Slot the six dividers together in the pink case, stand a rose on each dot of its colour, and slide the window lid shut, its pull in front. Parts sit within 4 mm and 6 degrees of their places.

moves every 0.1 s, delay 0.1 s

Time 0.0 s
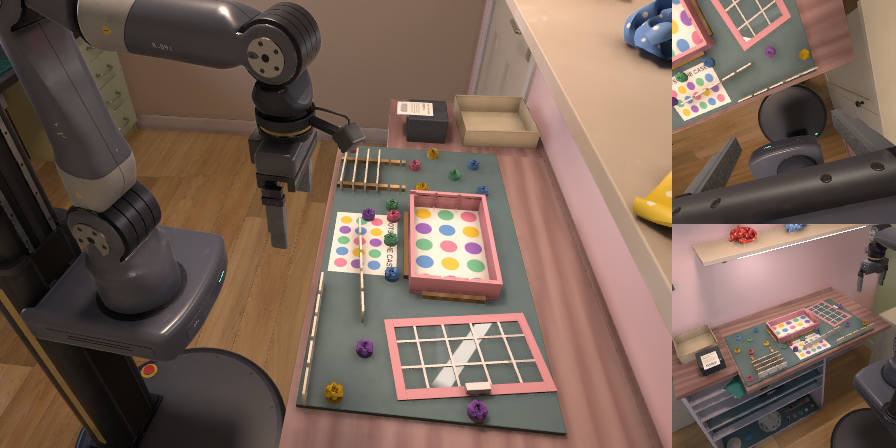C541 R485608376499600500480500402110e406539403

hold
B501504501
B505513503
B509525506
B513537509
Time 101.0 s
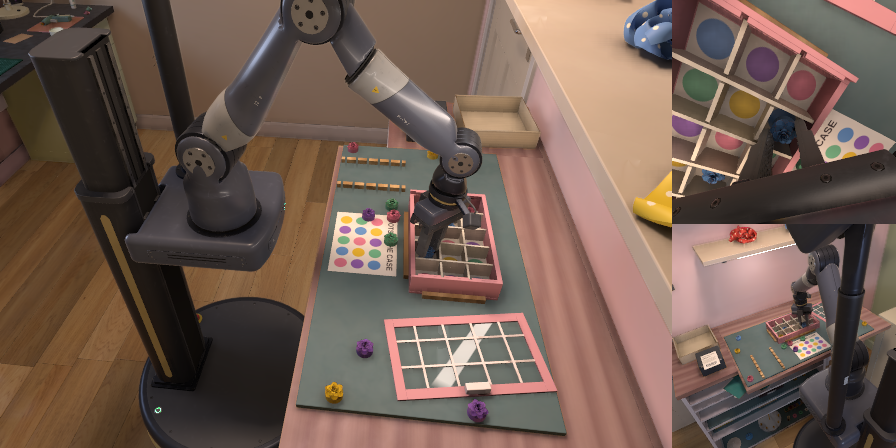C541 R546674426490600498422491437028e491557442

R498506499502500493500
hold
hold
hold
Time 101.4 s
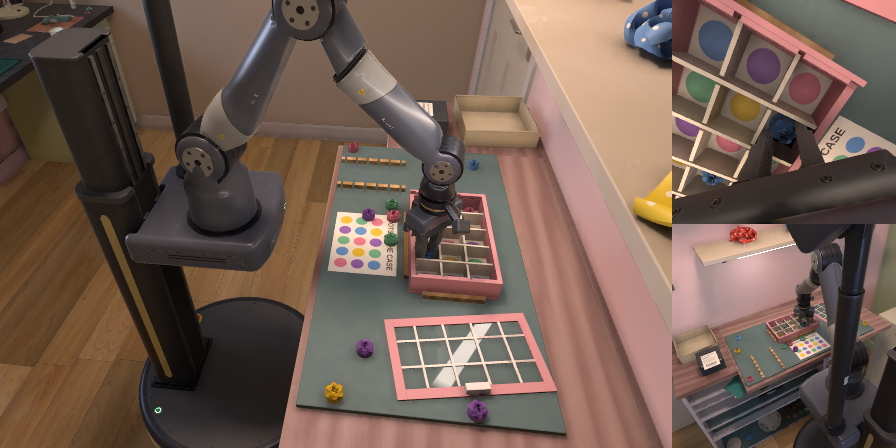C541 R545676426498600500422499437028e490557442

R499500500500500500503
hold
hold
hold
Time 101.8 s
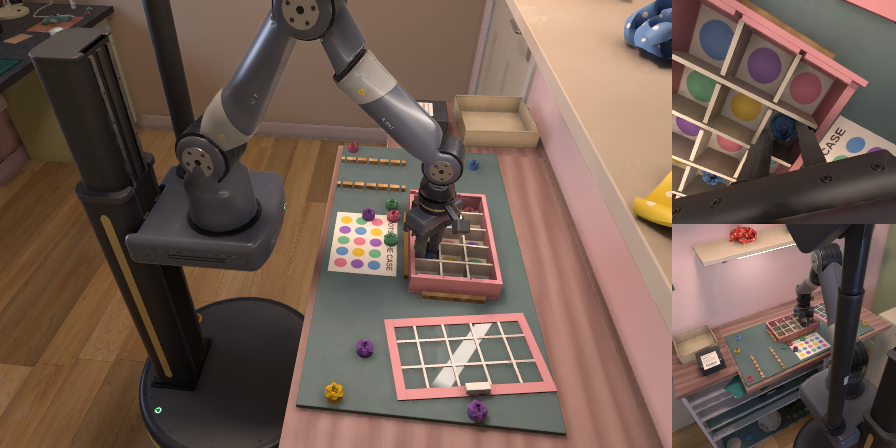C541 R545676426499600500422499437031e490557442

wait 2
R499500499500500500497
hold
R499493500
R499482500
R496476503500498500500
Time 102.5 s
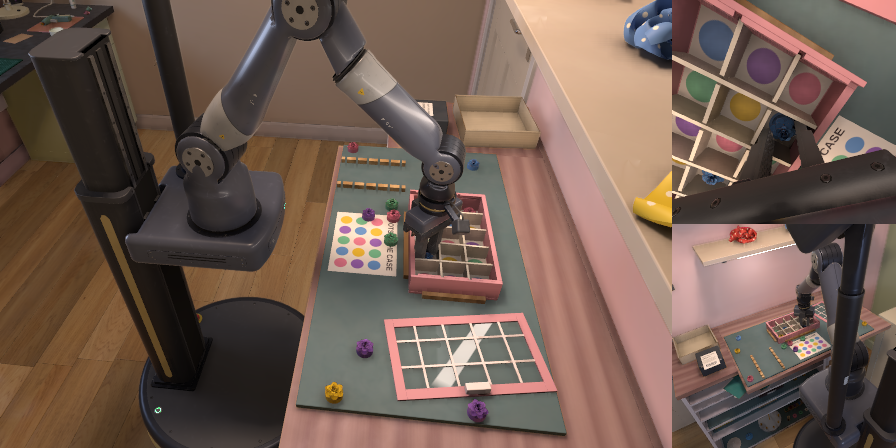C541 R545674426498600500422499437028e488555442

R491479508500495500500
R483486516500490500500
R475493524500485500500
R472497527500483500500
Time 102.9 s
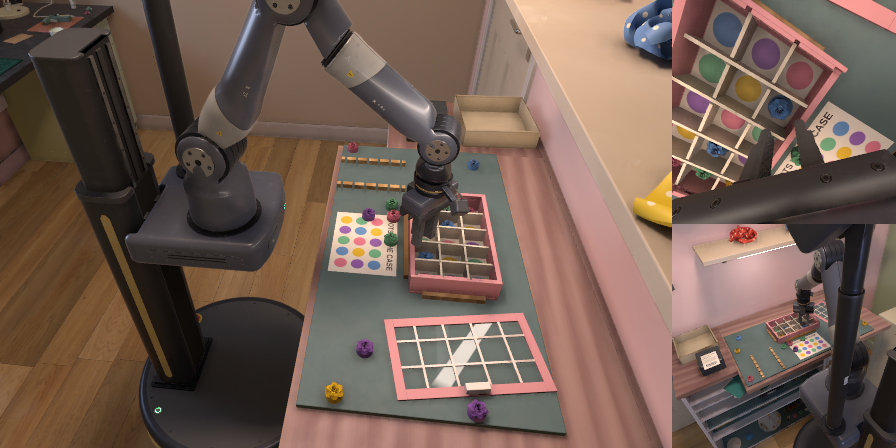C541 R540667431499600500429499429028e480550446

R473500525500484500500
R478503520501487500500
R485505513501492500500
R493504507500496500500
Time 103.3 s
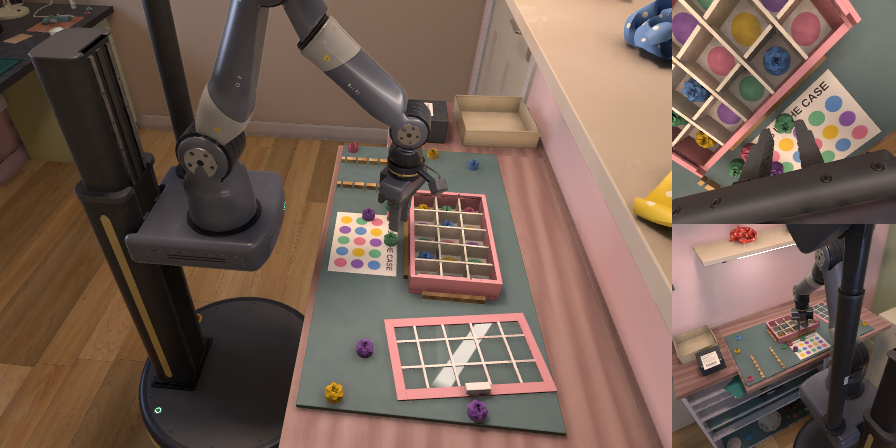C541 R530667441499600500446500416028e474547450

hold
R499500500
hold
hold
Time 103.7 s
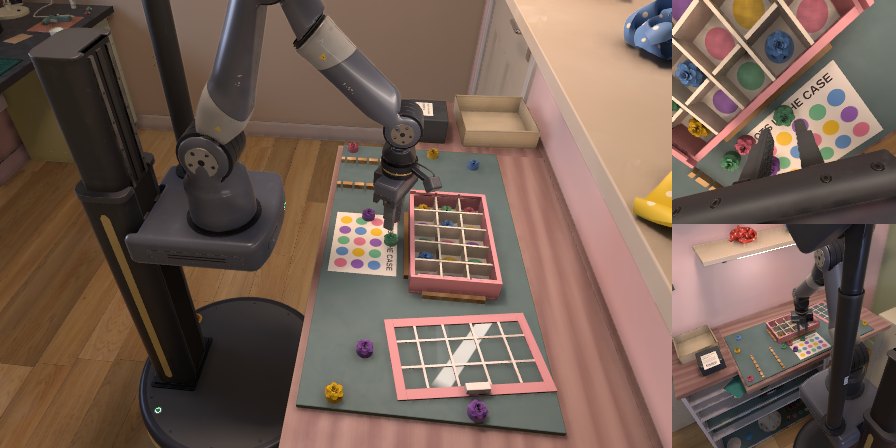C541 R529668442499600500448499415028e474547451

R499510499500500500510
R500521499
R500525499
R499522500
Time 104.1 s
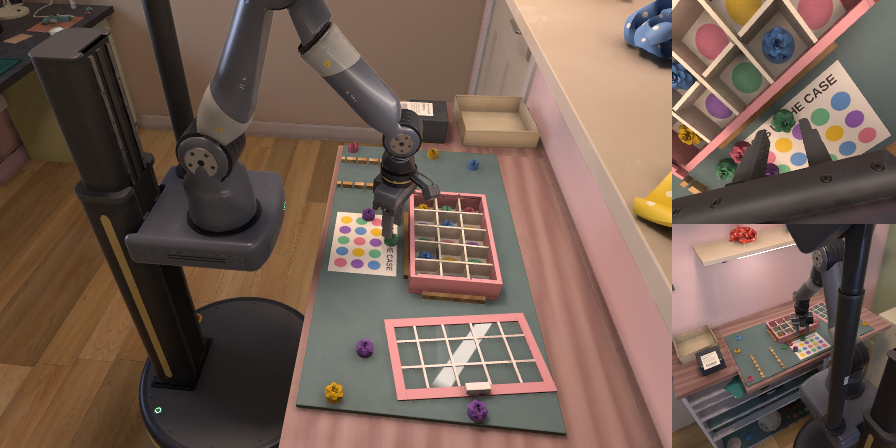C541 R529675442499600500448499415038e480549450

R499512500
hold
hold
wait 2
R499500500500500500489
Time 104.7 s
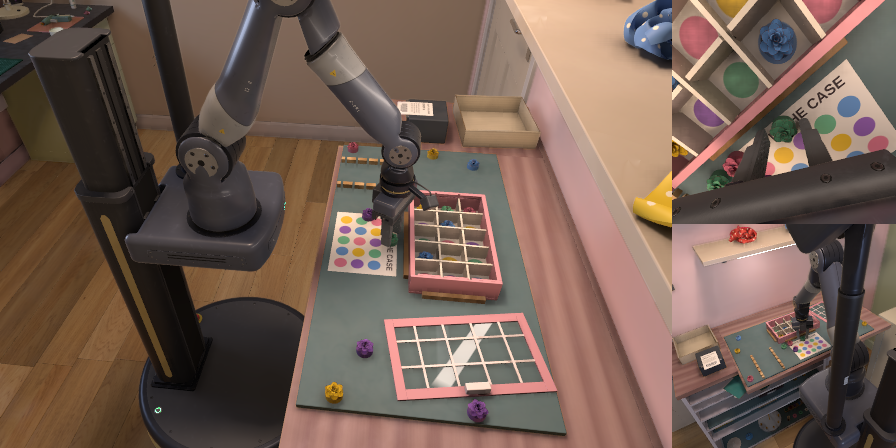C541 R529679442499600500448499415038e482551449

hold
hold
hold
R500495499501500500497
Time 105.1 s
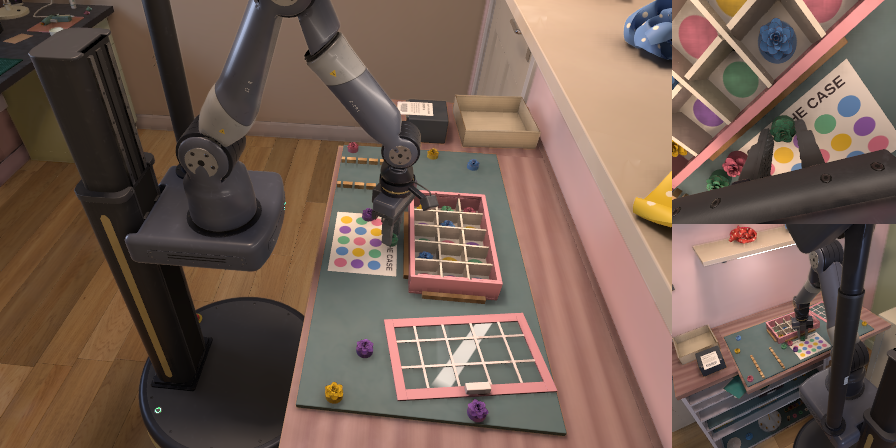C541 R529679442499600500448499415028e482551449

R500488499
R500479500
R499471500
R501470499500495500500
